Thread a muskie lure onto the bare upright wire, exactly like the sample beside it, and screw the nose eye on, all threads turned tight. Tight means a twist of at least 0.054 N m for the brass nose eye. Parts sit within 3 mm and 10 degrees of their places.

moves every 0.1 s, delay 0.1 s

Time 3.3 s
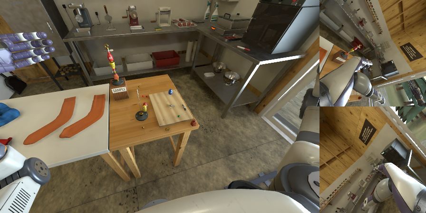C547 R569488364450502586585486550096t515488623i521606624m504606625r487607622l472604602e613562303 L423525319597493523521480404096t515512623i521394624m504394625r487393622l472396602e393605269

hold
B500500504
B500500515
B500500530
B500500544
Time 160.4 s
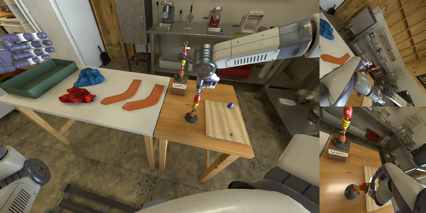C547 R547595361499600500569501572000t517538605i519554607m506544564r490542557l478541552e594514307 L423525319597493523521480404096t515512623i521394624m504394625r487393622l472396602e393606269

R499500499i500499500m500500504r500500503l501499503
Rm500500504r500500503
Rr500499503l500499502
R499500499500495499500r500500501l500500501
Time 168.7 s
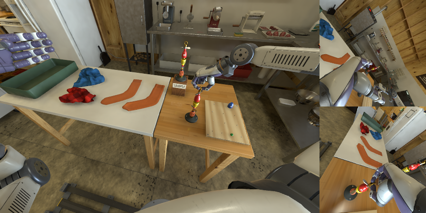C547 R546594362499600500418499557000t513536607i520554609m507545562r490543556l478542551e620532289 L423525319597493523521480404096t515512623i521394624m504394625r487393622l472396602e393605269

Rt505507496i501493495
Rt501501499i500499499
Rt500498500i500502500
R500500500t500496500i500504500
Rt500493501i499511500m500499502r500499501l500499501
R500500500t502491501i498512499m500499506r500499502
Rt503496500i498507499m500499508r500500505l501498505
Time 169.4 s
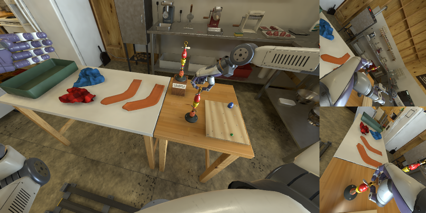C547 R546595362499600500418499557005t513532607i520559609m507545563r490542556l478541551e619532289 L423525319597493523521480404096t515512623i521394624m504394625r487393622l472396602e393605269

Rm500499507r500499504l501499504
Rt502501499m500500505r500499507
Rm500500503l501499503
Rm500500502r500499504
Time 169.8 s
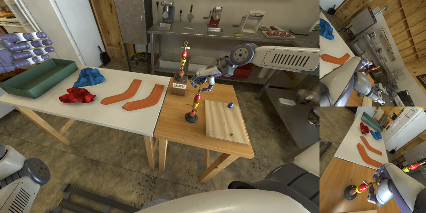C547 R546595362499600500418499557012t517528607i518566608m507543572r490541563l478540556e619532289 L423525319597493523521480404096t515512623i521394624m504394625r487393622l472396602e393605269

Rr500500502l501499502
Rl500500502
R500499500t500496500i499503499
R501490500t499491500i498508499
R502479500499501500500
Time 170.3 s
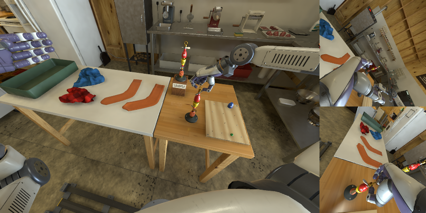C547 R546594362499600500418499557015t517526606i517568607m507543574r490541566l478539559e619532289 L423525319597493523521480404096t515512623i521394624m504394625r487393622l472396602e393605269

R513476497496505504500
R526481491492510509500t500499500
R539487487488514513500
R546491484486516516500
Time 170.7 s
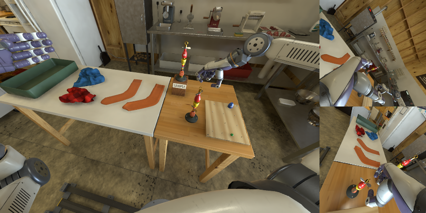C547 R553586360491599494424497565024t516519606i516574607m507543574r490541566l478539559e624536284 L423525319597493523521480404096t515512623i521394624m504394625r487393622l472396602e394605269

R549492483485518517500
R548493482484518518500e505584478
R548494482484518517500e497568481
R547495482484517516500e495550481
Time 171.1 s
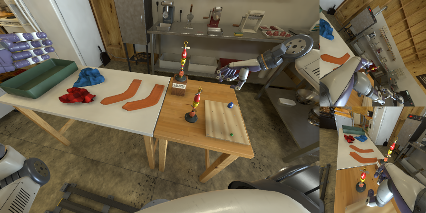C547 R571582352463591480443496582024t516519606i516574607m507543574r490541566l478539559e629567273 L423525319597493523521480404096t515512623i521394624m504394625r487393622l472396602e393605269

R533496487489512511500
R516498494495505505500
hold
R500500501499500499500
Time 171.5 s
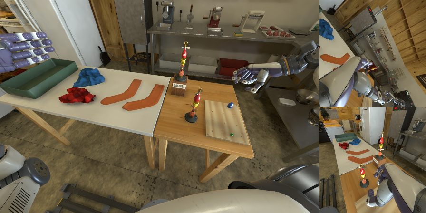C547 R581580348448582475456499590024t516519606i516574607m507543574r490541566l478539559e627581268 L423525319597493523521480404096t515512623i521394624m504394625r487393622l472396602e393605269

R499500500
hold
hold
hold
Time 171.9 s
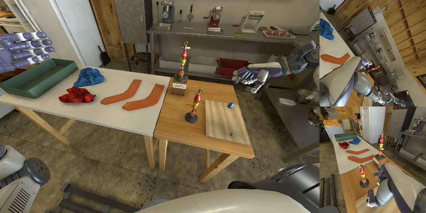C547 R581580348449582475456500590024t516519606i516574607m507543574r490541566l478539559e628581268 L423525319597493523521480404096t515512623i521394624m504394625r487393622l472396602e393605269

hold
hold
hold
hold
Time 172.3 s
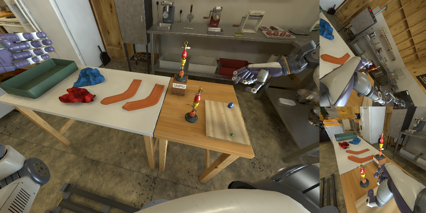C547 R581580348449582475456500590024t516519606i516574607m507543574r490541566l478539559e628581268 L423525319597493523521480404096t515512623i521394624m504394625r487393622l472396602e393605269

hold
hold
hold
hold
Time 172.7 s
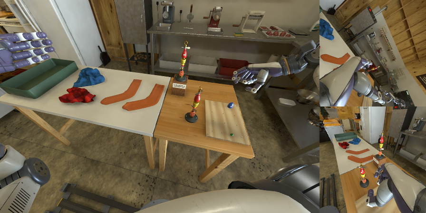C547 R581580348449582475456500590024t516519606i516574607m507543574r490541566l478539559e628581268 L423525319597493523521480404096t515512623i521394624m504394625r487393622l472396602e393605269

done
